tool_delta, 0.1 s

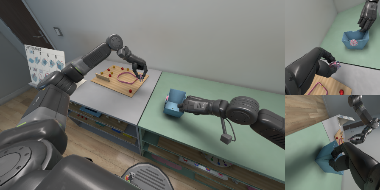R 213 421 289, 2 85 53, -97 -12 23, 0, tips 16 41 122, 23 55 124, 7 54 123, -10 43 56, -22 42 51. L -16 341 478, 9 99 -13, -96 5 -28, 7, tips 15 -34 124, 24 -56 125, 7 -57 125, -10 -42 56, -22 -42 51. Base. Head 22 44. Camera 509, -1 73 69, 100 2 0

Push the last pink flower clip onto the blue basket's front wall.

R501499502500500500500t501508497i499493498m499492495r500499500l500500500 L540459508498500515493t502483494i498508497m499507496r500500500l501501501
